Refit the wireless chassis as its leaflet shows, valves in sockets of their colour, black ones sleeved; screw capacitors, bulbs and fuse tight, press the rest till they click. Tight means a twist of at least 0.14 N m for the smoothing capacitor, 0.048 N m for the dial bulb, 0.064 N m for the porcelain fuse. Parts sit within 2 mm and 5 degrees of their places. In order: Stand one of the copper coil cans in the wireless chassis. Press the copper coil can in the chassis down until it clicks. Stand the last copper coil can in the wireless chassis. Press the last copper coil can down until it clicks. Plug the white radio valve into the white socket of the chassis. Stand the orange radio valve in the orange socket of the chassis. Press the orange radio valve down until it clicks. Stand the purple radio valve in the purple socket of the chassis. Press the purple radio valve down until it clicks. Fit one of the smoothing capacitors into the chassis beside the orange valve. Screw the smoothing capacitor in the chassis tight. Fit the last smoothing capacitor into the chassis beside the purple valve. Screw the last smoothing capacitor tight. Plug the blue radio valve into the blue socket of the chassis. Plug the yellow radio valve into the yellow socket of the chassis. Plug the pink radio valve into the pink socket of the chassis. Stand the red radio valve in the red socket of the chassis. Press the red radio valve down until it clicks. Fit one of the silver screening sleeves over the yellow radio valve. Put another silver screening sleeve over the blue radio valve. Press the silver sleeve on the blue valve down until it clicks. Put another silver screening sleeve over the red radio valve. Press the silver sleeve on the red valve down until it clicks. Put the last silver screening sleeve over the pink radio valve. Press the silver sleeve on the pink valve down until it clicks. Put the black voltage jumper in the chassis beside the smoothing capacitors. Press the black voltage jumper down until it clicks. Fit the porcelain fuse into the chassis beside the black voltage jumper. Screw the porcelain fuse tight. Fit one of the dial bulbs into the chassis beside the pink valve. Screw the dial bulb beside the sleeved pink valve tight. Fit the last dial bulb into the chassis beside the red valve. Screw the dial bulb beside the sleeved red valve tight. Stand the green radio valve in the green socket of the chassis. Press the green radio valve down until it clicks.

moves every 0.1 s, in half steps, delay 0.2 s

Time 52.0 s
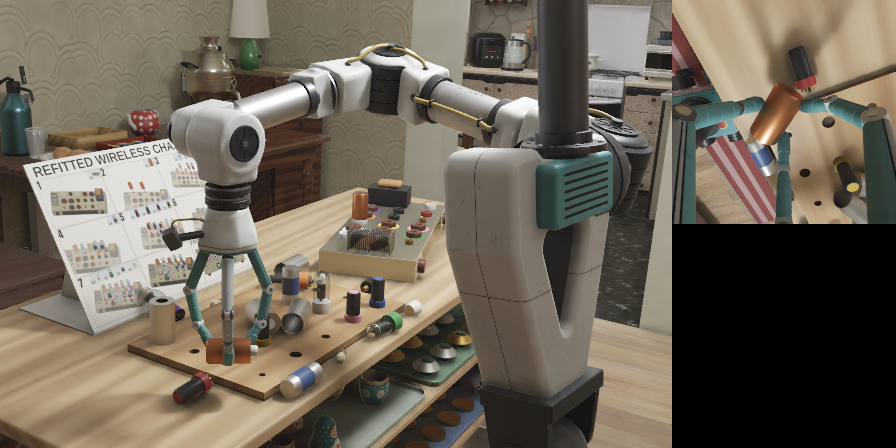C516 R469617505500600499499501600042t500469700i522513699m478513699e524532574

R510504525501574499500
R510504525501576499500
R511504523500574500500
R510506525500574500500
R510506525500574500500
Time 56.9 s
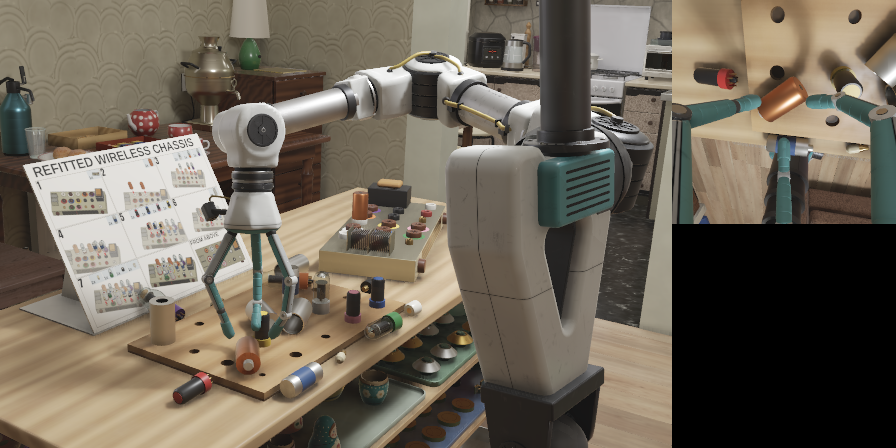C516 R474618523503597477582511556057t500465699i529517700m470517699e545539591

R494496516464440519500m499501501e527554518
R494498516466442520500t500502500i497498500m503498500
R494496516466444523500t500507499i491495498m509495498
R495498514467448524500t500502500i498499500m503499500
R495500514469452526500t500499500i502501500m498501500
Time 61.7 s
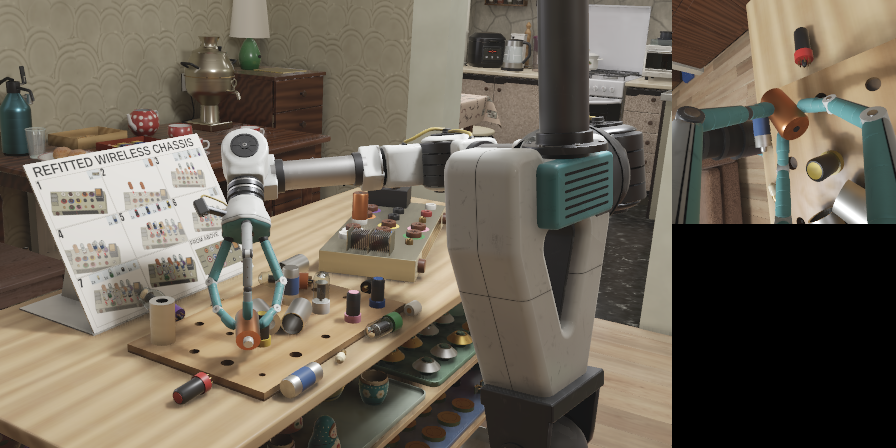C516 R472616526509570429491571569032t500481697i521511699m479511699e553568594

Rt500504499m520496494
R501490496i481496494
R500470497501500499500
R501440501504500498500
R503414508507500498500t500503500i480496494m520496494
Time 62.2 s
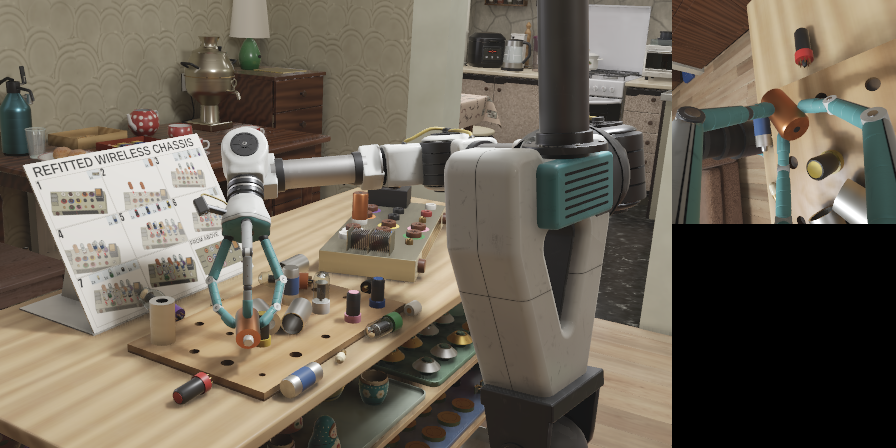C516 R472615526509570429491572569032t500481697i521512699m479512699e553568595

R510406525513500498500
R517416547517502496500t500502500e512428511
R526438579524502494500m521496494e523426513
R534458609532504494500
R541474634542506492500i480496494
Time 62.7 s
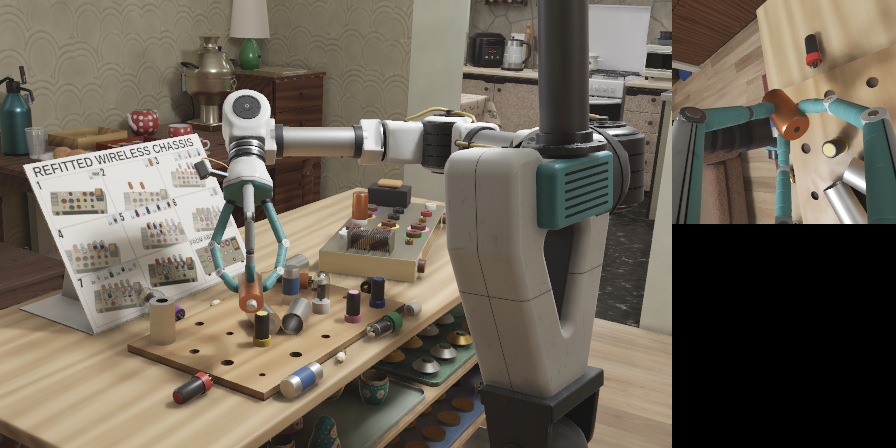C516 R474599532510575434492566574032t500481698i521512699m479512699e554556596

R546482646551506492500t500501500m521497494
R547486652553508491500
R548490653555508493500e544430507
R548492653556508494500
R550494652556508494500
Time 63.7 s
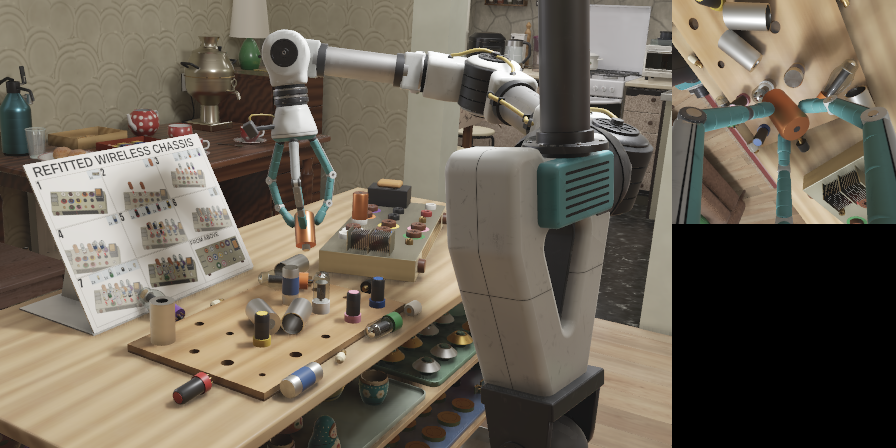C516 R492595595513599495506505600032t500481698i521512699m479512699e572533600

R548498653557510502500e552474501
R550500652555508504500
R550500652554508505500
R548504645547506504500
R543508635539506505500
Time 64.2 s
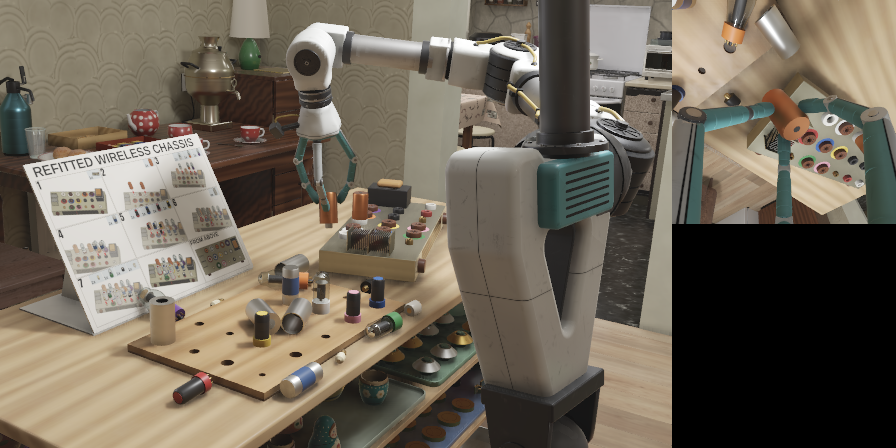C516 R502594629512594531513467594032t500481698i521512699m479512699e583529601

R536520610527504503500t500501500
R526538582519502503500
R517550553
R510556528507500501500
R505548510
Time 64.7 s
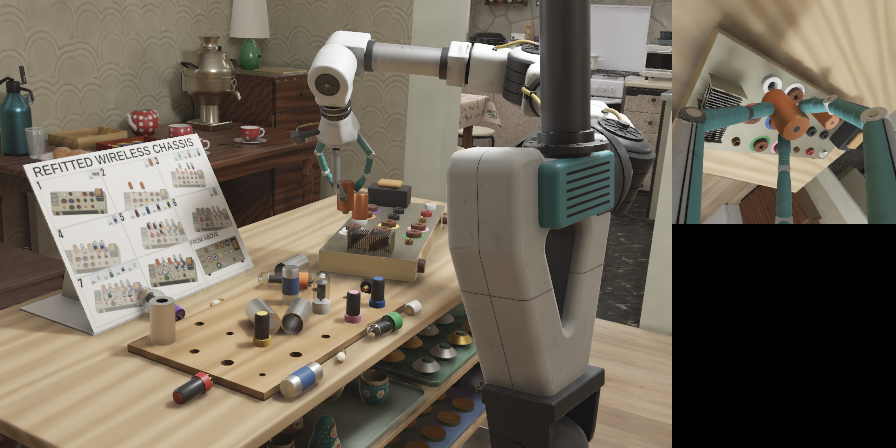C516 R509598655511586550517448584032t500481698i521512699m479512699e589533602

R501532501
hold
R500504497501500501500
hold
hold
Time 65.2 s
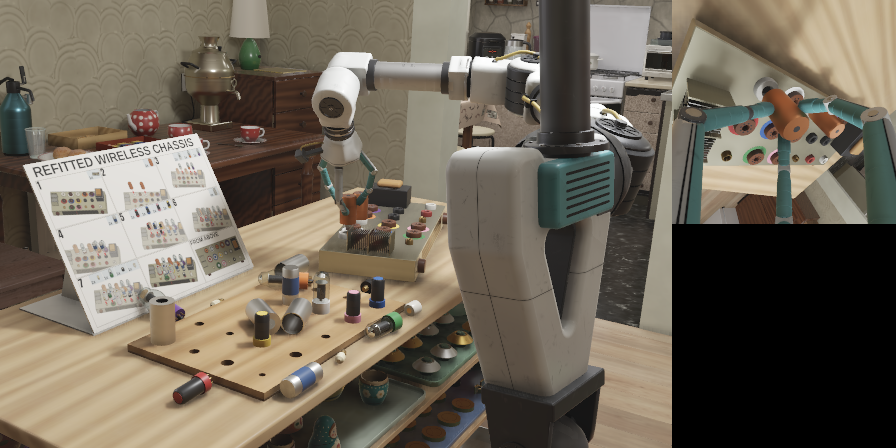C516 R510605658511585552517447583032t500481698i521512699m479512699e590535602

R500506497497500500500
R500512500495500503500
R500518500
R500520500496500502500
R500520497
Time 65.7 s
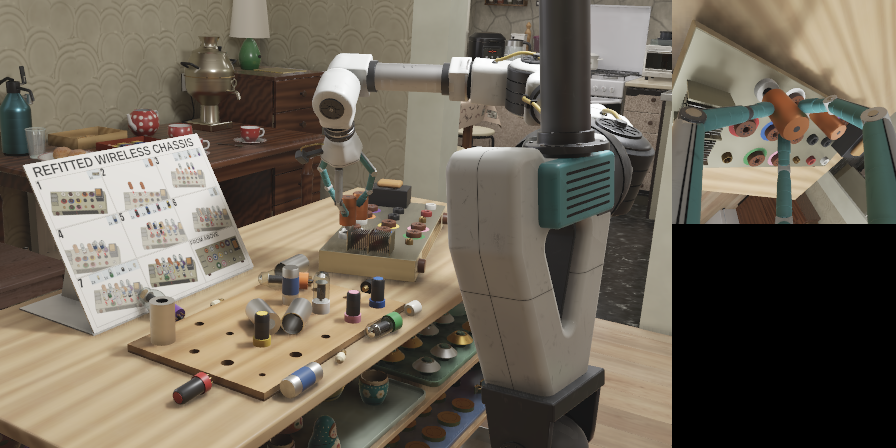C516 R510606658510585551518448583032t500481698i521512699m479512699e590536602

R500518497
R501514496
hold
hold
hold
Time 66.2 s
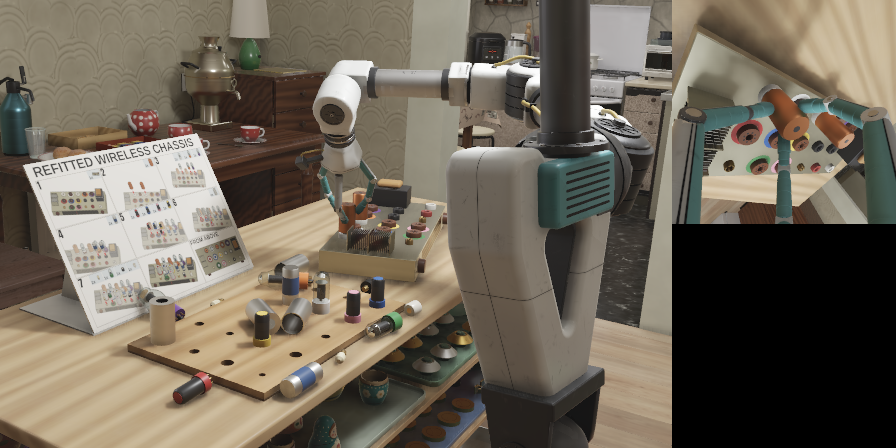C516 R510610658510586550518449584032t500481698i521512699m479512699e590537603

R500502497i490498498m511498498
Rt500499500i500500501m500500501
Ri501500500m499500500
Rt500498500i501501499m499501499
Rt500497500i501501499m499501499
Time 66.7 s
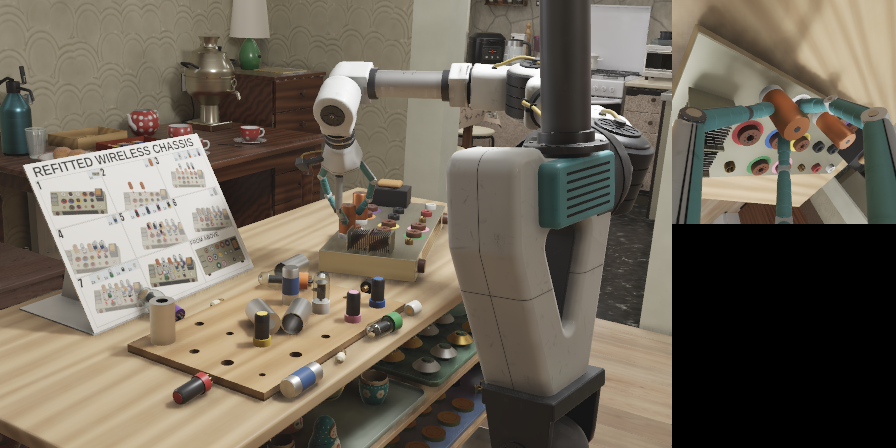C516 R510610658510586550518449584035t500480698i523513700m477513700e590537603

Rt500497500i502502500m498501500
Rt500491500i506504500m494503500
Rt500491501i505503501m495503501
Ri503501501m497502501
Rt500497501
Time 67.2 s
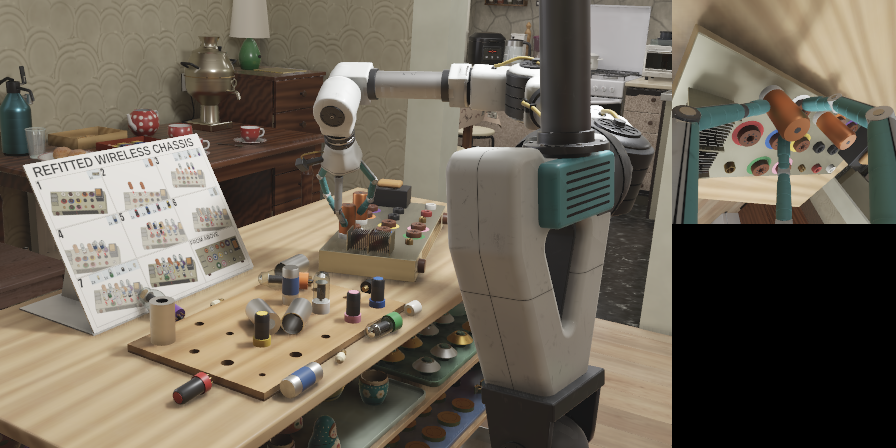C516 R510610658510586550518449584049t500471699i528516699m472516699e590538603

R501498499496500502500m501500500
R501496501487500502500t500499500
R502492507475500504500
R504490514461500508500
R504488517452500511500t500501500i498499500m502499500
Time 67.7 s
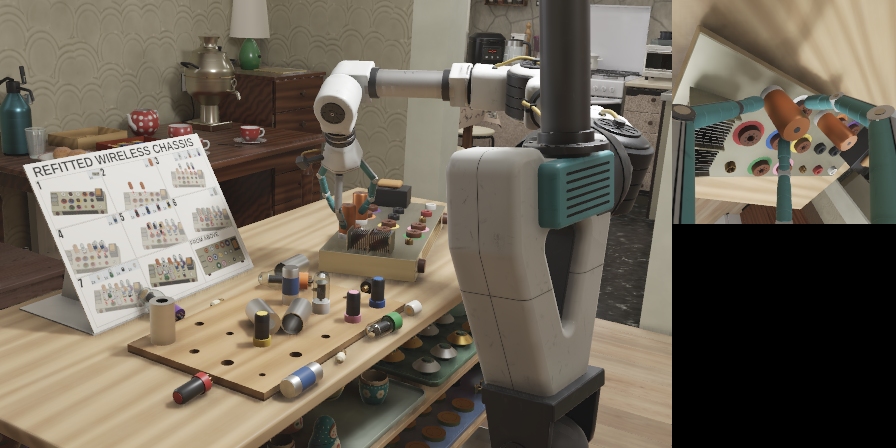C516 R510610658509589545519454587052t500468699i528516700m472516700e590538603

R504488517450500511500t500510498i488493497m512493497
R502490515452500511500t500502500i498499500m502498500
R502492513459500509500t500505500i494497499m506496499
R502494510466500508500t500498501i503502501m496502501
R503496505473500506500
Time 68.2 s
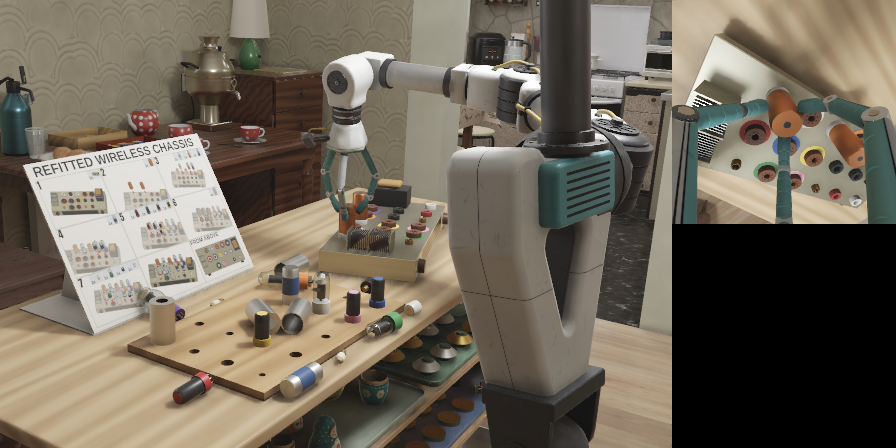C516 R510609660503599513521486597040t500472699i523513699m478513699e585541603

R502496504480500504500
hold
Rt500504500i496498500m504498500
hold
R501500496t500504500
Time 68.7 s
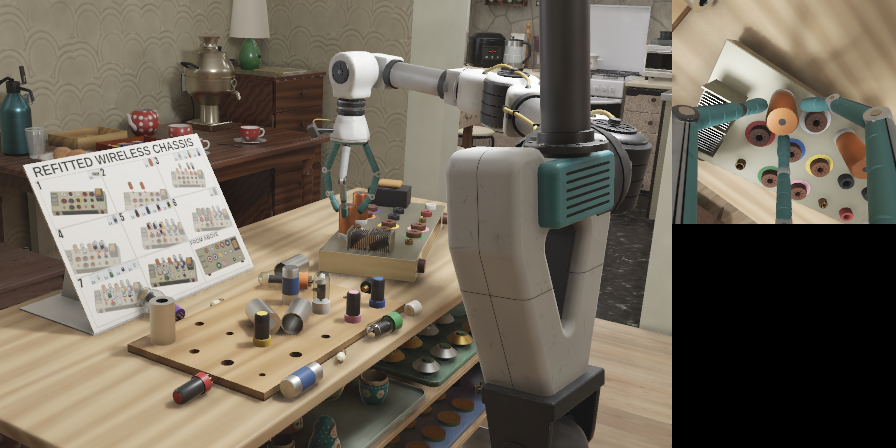C516 R510608660500600500521500598041t500473699i523513699m476514699e579542602

Rt500503499i497498499m503498499
Rt500513496i484491495m516491495
Rt500524492i471483488m529483488
Rt500528490i465480484m535480484
Rt500526491i467481485m533481485
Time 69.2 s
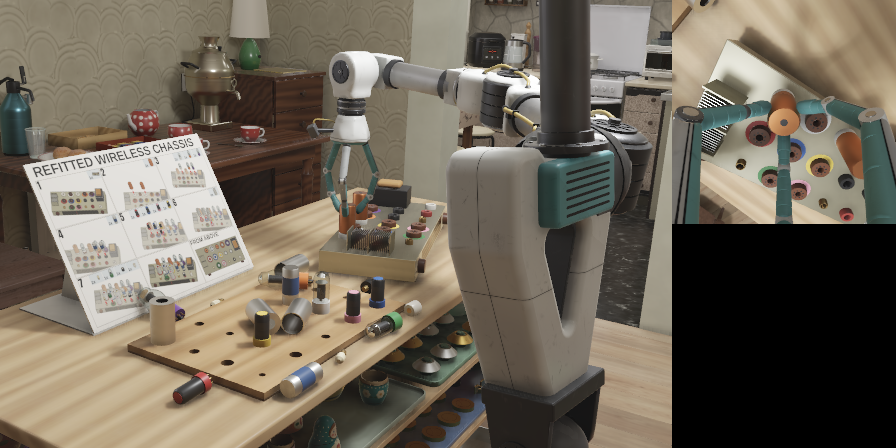C516 R510608660500600500521500598030t500479698i518511699m481511699e579542602

R501504496t500528489i463479482m537479482
R501512496t500529489i462478481m538478481
R501520496
R500526497
R501528499
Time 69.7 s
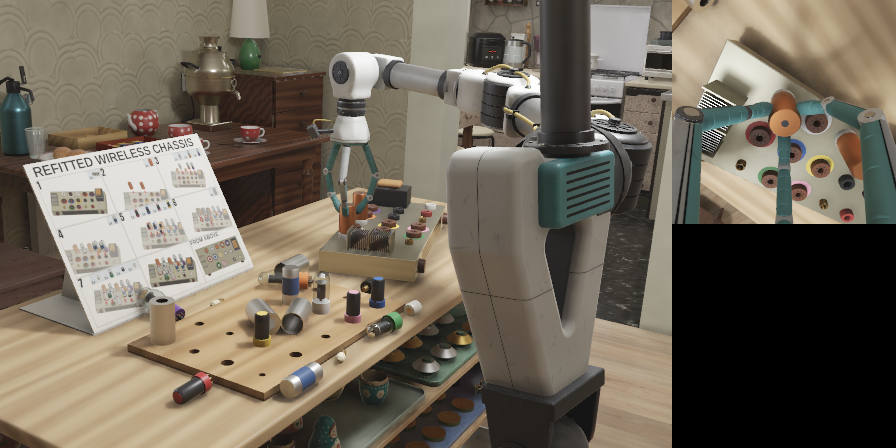C516 R510608660500600500521500598029t500480697i518511698m481511698e580542602

R501528499
hold
hold
R501516501
R501508501
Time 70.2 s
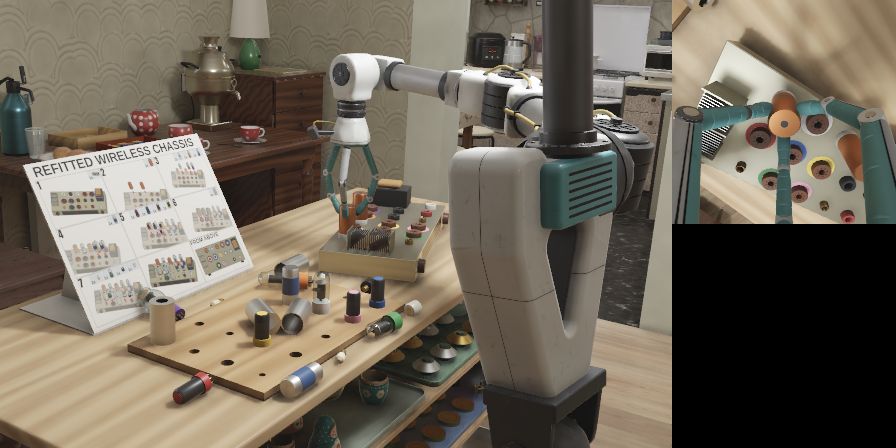C516 R510609660499600501521500598029t500480697i518511698m481511698e579543602

R501498499
R501492499
R501492499
R501492499
hold
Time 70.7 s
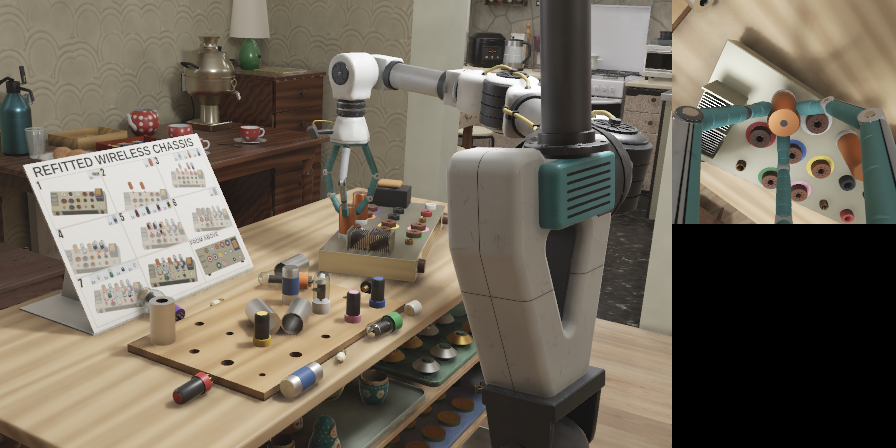C516 R510609660500600500521500598029t500479698i518510698m481510698e579543602

hold
R501498499t500529489i465480483m536481483
R501502499t500522493i473485489m527485489
Rt500507498i491495497m510495497
Rt500499500i501500500m499500500
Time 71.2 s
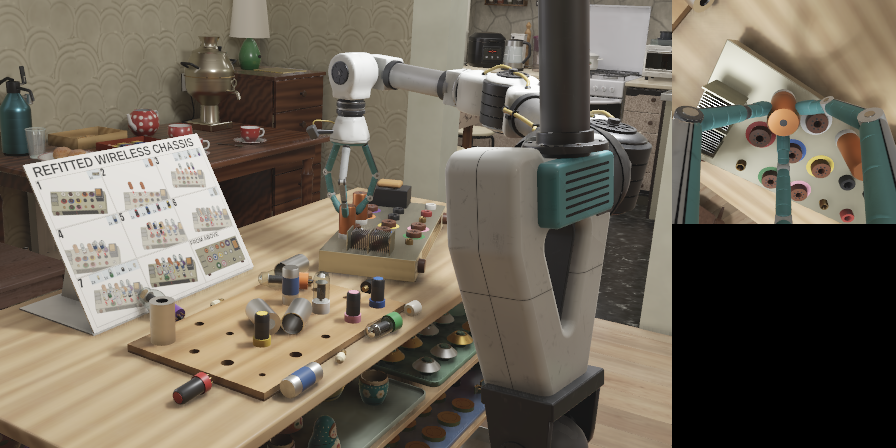C516 R510609660500600500521500598029t500479698i518510698m481510698e579542603

Rt500499500i501501500m499501500
Rt500499500i501501500m499501500
Rt500499500i501501500m499501500
Rt500498500i502502500m498502500
hold
Rt500499499m499501500
Rt500500499i502501500m499501500
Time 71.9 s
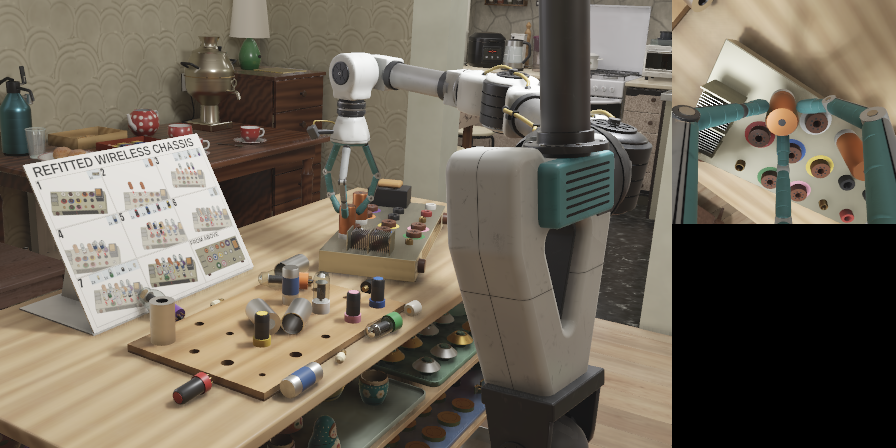C516 R510609661500600500521500598037t500474698i521512698m478512698e579543602

R500498494t500499501i503501501m498501501
R501486496t500498502i503502501m498502501
R501472496
R501454496t500498500m499501500
R500444494t500499500
R500446494
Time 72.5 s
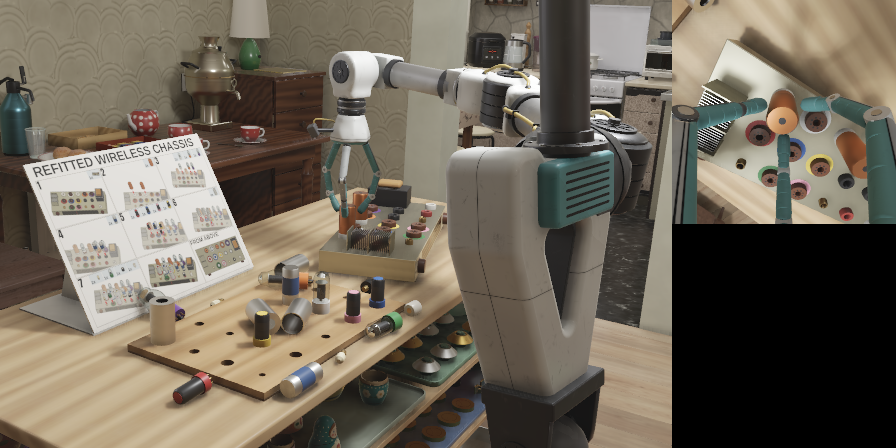C516 R510606660500600500521500598044t500472699i525514699m476514699e579541602

R501454496
R500472497
R501486496
hold
hold
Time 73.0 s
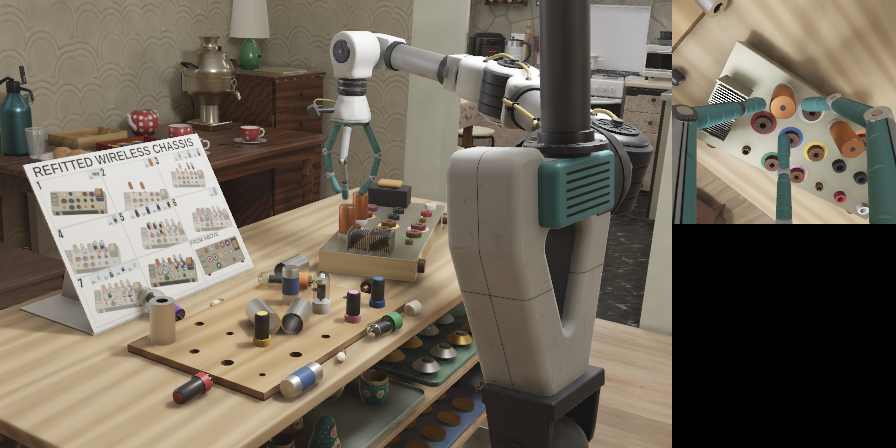C516 R510597660500600500521500598045t500471699i525514699m475514699e578537602

hold
hold
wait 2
B501495500
B503485500
B505473500
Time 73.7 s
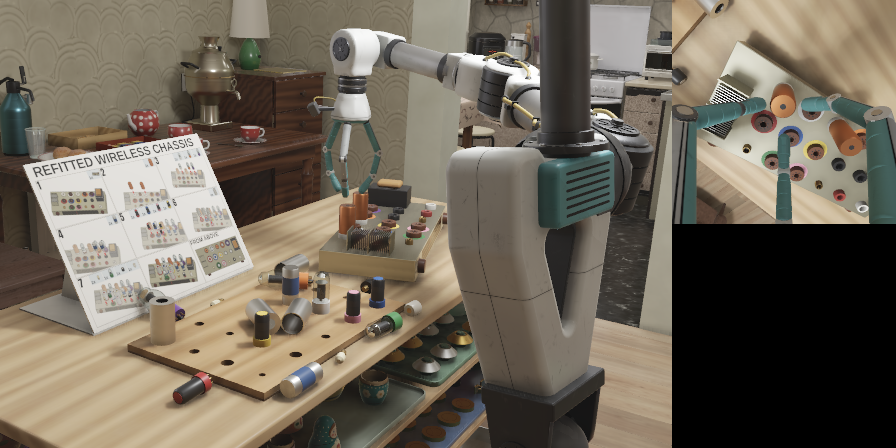C516 R510597660500600500521500598045t500471699i525514699m475514699e578537602

B507462500
B508453500
B510446500
B511442500
B511438500
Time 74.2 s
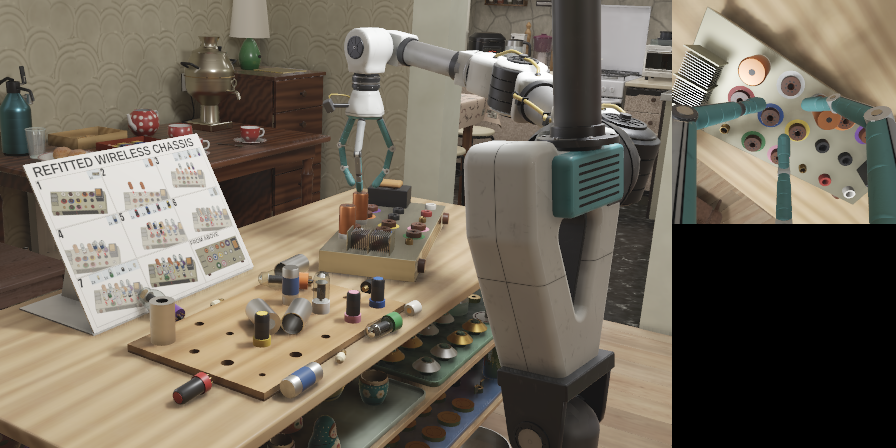C516 R522597678500600500521500598045t500471699i525514699m475514699e589538620

B511437500
B512437500
B512439500
B511442500
B509449500
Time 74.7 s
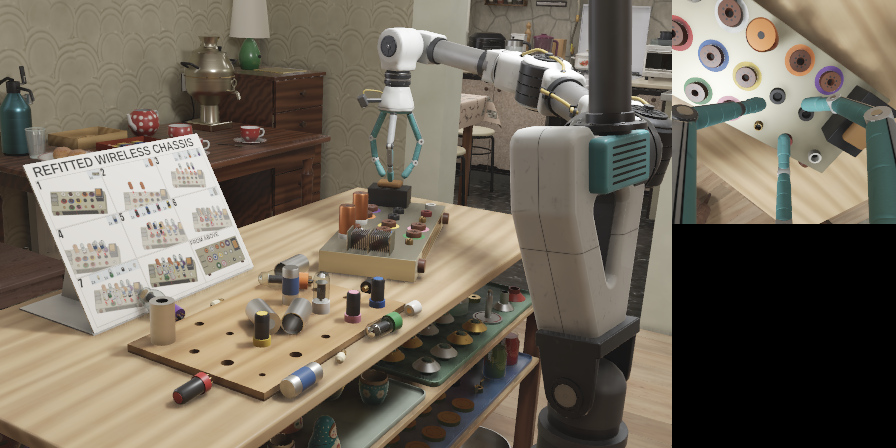C516 R539597707500600500521500598045t500471699i525514699m475514699e607537648

B507457500
B506466500
B505477500
B502488500
R497498492
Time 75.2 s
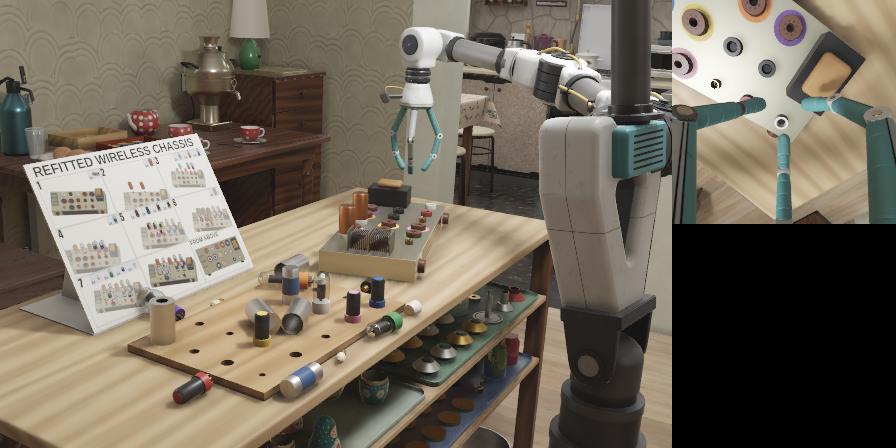C516 R551597725500600500521500598045t500471699i525514699m475514699e618537666

hold
hold
hold
hold
hold
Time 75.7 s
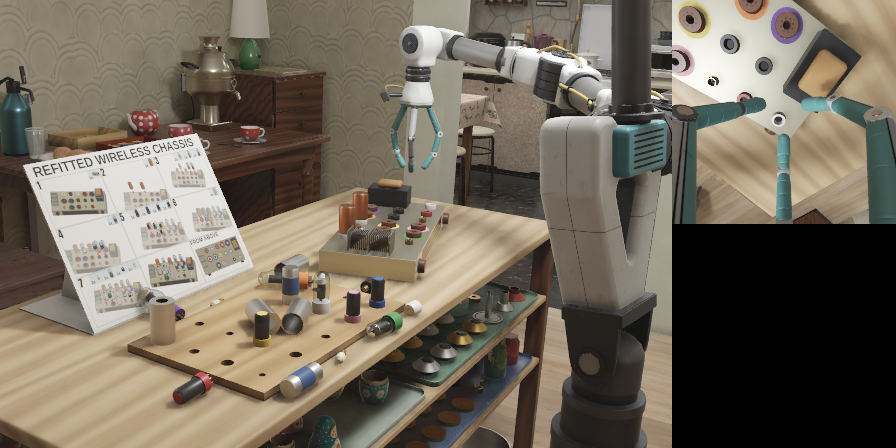C516 R550597725500600500521500598045t500471699i525514699m475514699e618537667

hold
hold
hold
R498492482
R489486464
R479482433
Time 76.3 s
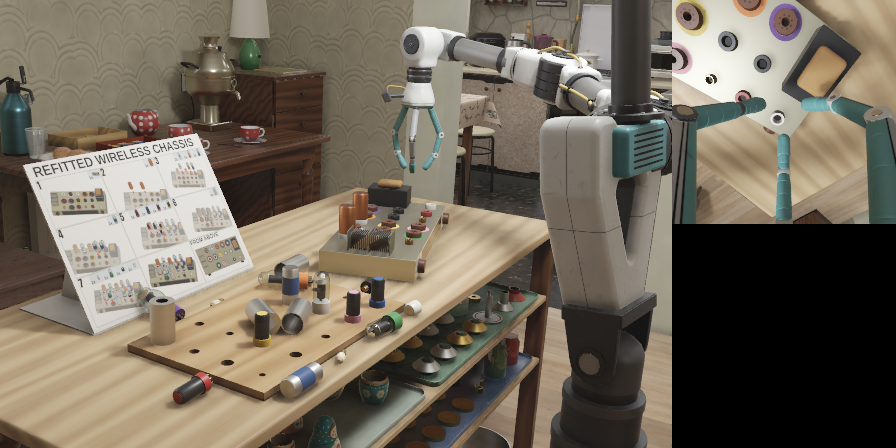C516 R551597726500600500521500598045t500471699i525514699m475514699e619537667

R468486404
R458492376500502500500
R452496358500504500500t500501500i499499500m501499500
R449500347i500500501m500500501
R447504343497506500500m500500501
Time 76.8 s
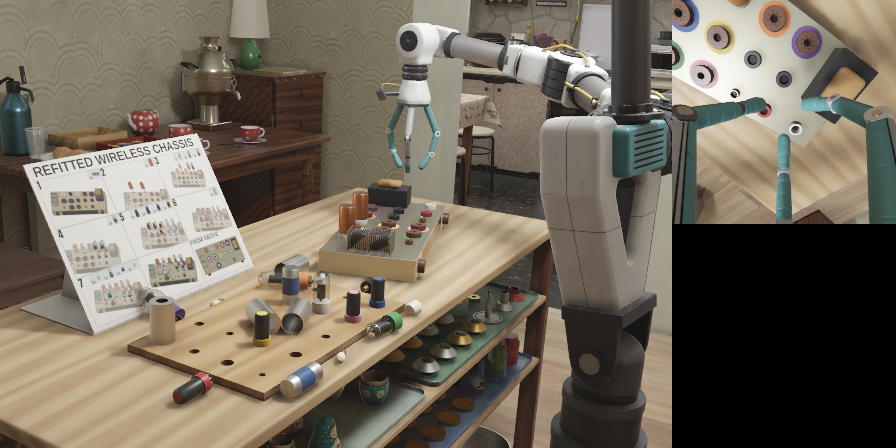C516 R545594710500600501522499598045t500471699i525514699m475514699e624536667

R447506343497506500500i501500500m500501500
R447506343497508500500i500500499m501500499e476494497
R447506340
R447506340499506499500
R446508342500506500500
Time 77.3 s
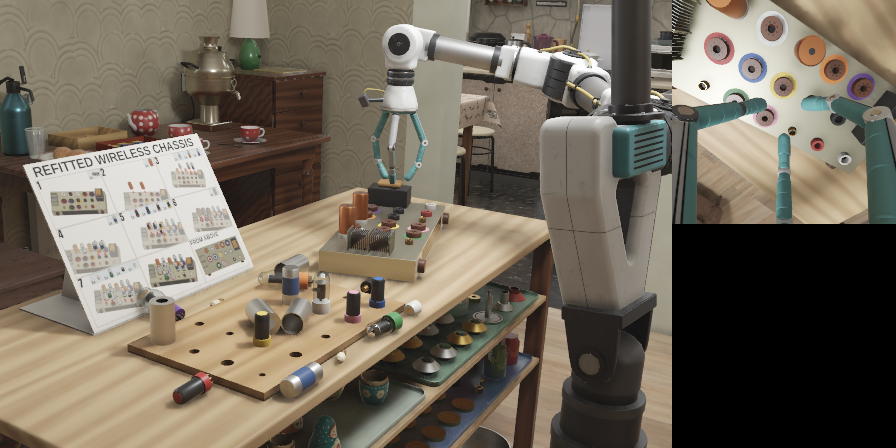C516 R535595679500600501526499597044t500472699i525514699m476514699e621536667

R446508342499506501500
R447510343499506501500t500505499i495497499m505497499
R447510343497506500500t500501500i499500500m500500501e424490480
R447512343499506499500e418486475
R447512343499506499500m498501501
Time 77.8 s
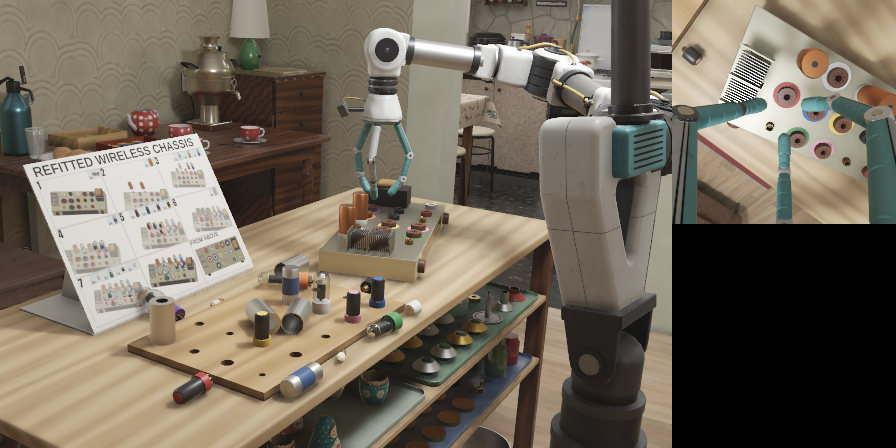C516 R524596648500600501530499596039t500474699i523513699m478513699e608535665

R447514343500506500500i501500501
R447516343499506501500
R446518344499508501500
R449520344
R448524346500506500500e399494436
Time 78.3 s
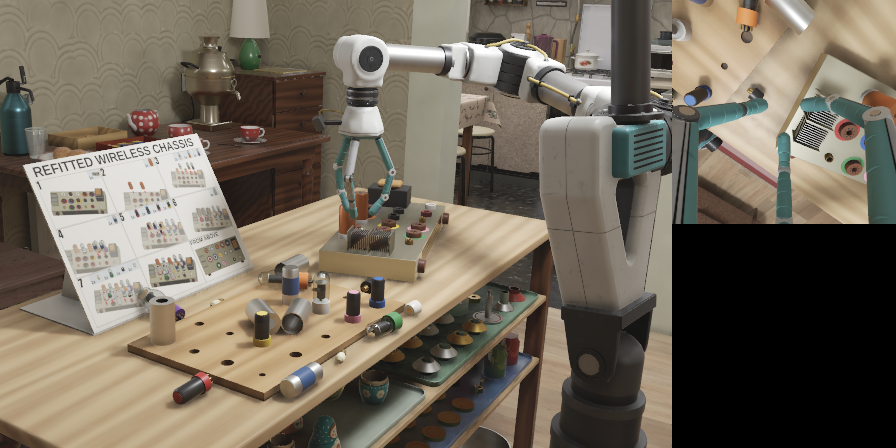C516 R513599616500600500534500594042t500473699i524514700m477514700e588533657

R449524350
R454526362500504500500
R461526379
R471526407
R479524433
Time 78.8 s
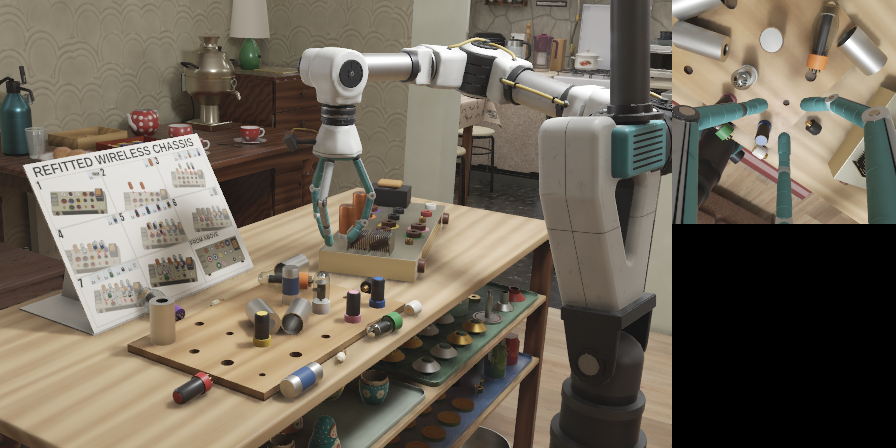C516 R502603587501600501537499593042t500473699i524514700m477514700e568533642

R488516460
R495510479
hold
hold
hold
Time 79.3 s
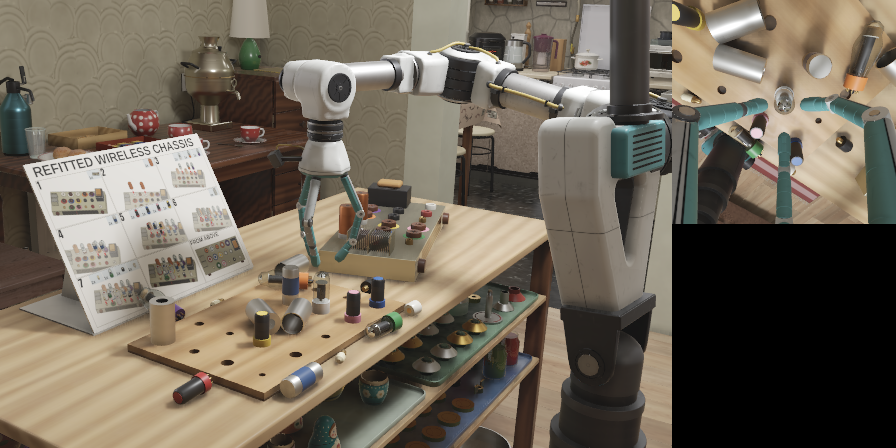C516 R499607576501600500538499593042t500473699i524514700m477514700e562534637

hold
hold
hold
R500502500
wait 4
R501520499
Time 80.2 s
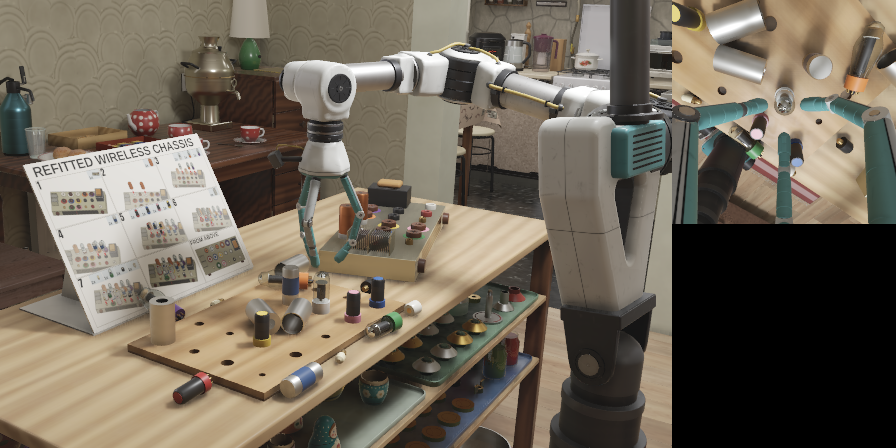C516 R499607576500600500537500593042t500473699i524514700m477514700e563535638

R501538499
R501554499499500501500
R500558500
R501552499
R501542499t500502500i497498500m503498500
R501526499t500505500i495497500m505497500
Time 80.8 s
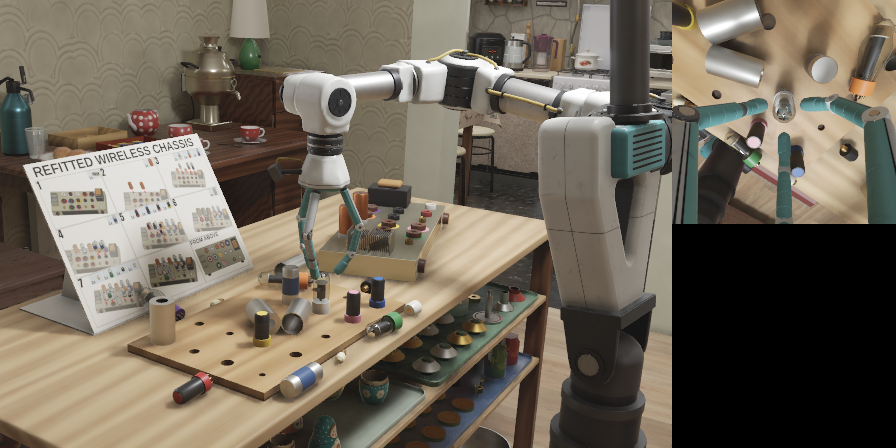C516 R499615577500600499538501593042t500473699i524514700m477514700e562540639

Ri495497500
R500506497t500505500i495497500m505497500
Rt500505500
Rt500508498i489494497m511494497
R500500497t500516494i479488491m521488491
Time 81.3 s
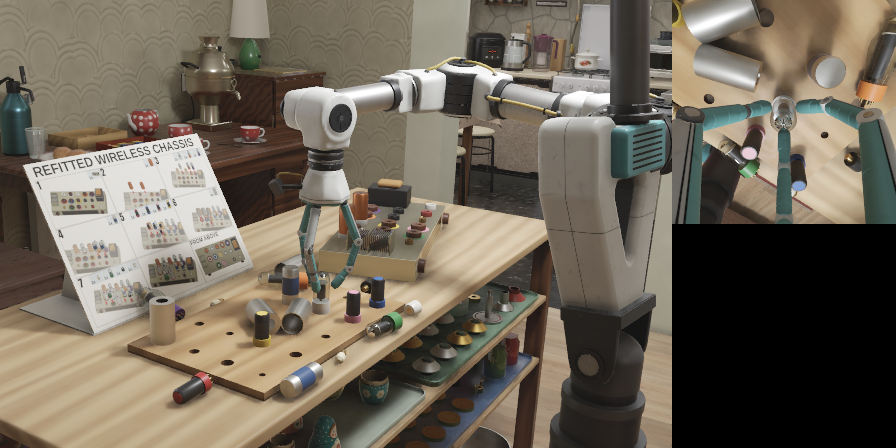C516 R499619577500600499537501593028t500479699i518510700m483510700e562541639

R500490497i479488491m521487491
R500478497t500512496i483490493m517490493
R500472497t500513497i481489493m519489493
R501472499t500515495i478487491m522488491
R501470499t500516495m523488491
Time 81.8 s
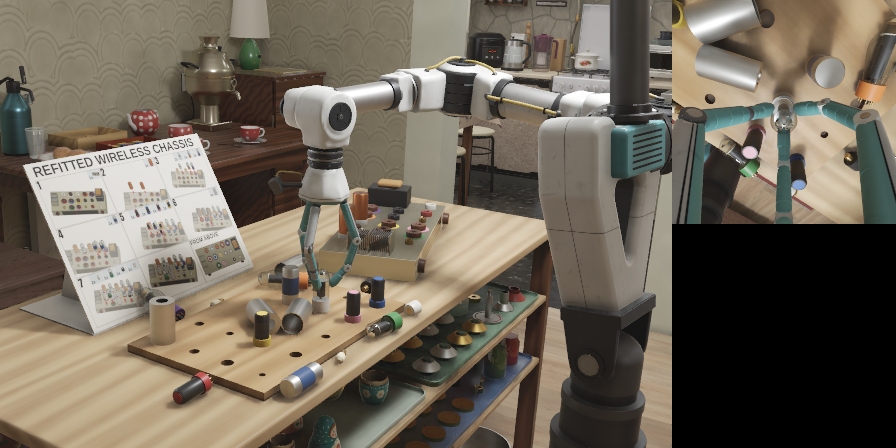C516 R499617577500600499537501593023t500482698i515509699m485509699e563540639

R501460499t500515495i479488491m521489491
R501428499t500514496i480488492m520489492
R501396501
R503376508
R505374521e523428499
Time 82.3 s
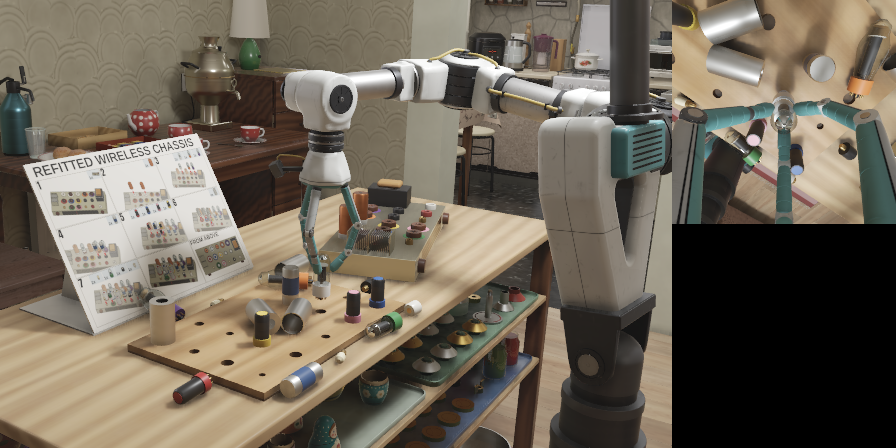C516 R499608577500600499537501593023t500482698i515509699m485509699e564534639

R508396542501502499500t500513496i481489492m519490492e530440508
R511424566501504499500
R517456598501508499500i482489493m519490493
R521478629500512500500i481489492m519489492
R525490652500516500500i480488492m520489492
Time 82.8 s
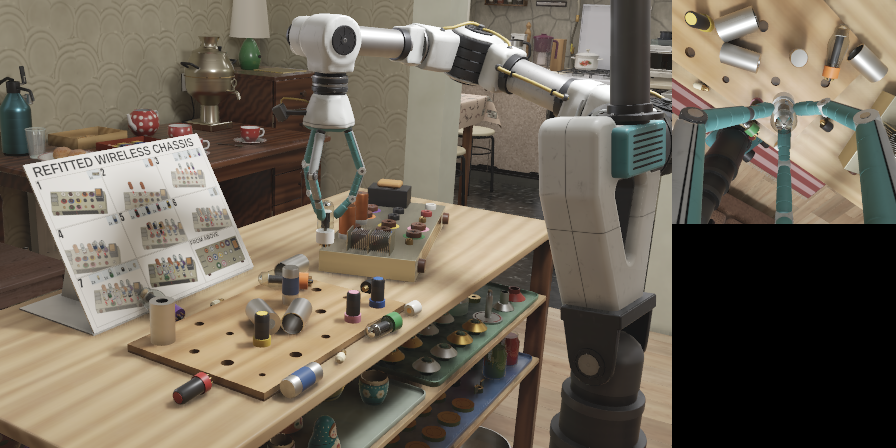C516 R500586585500600500539500592023t500482698i516509699m485509699e570524642

R528496664500518500500
R528500667503518500500
R529500668503518500500
R529500668501518499500
R528500670500518500500
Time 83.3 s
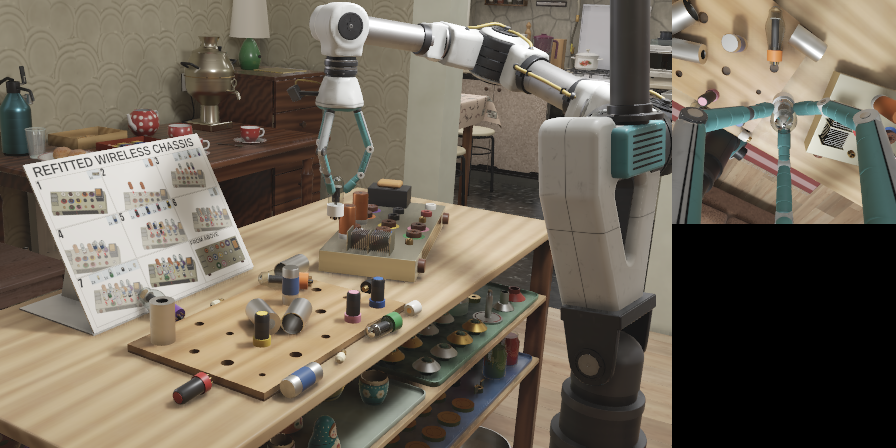C516 R505584616500600500548501587023t500482698i516509699m485509699e587527654

R528500670501518499500
R528500667503518500500e551502521
R526502660503518500500e540498515
R525504649501518501500
R521518623501514501500
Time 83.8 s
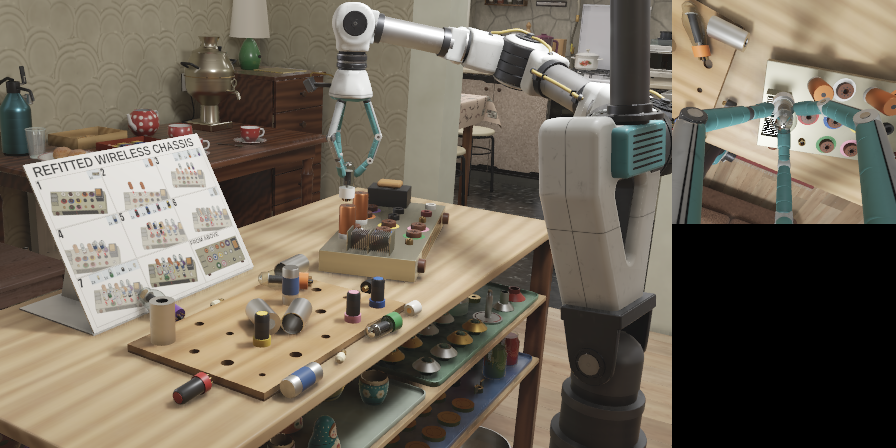C516 R511584651500600499559500581023t500482698i516509699m485509699e599529660

R517536595503510500500
R510562560503508500500
R506582535
R504586517
R502574507
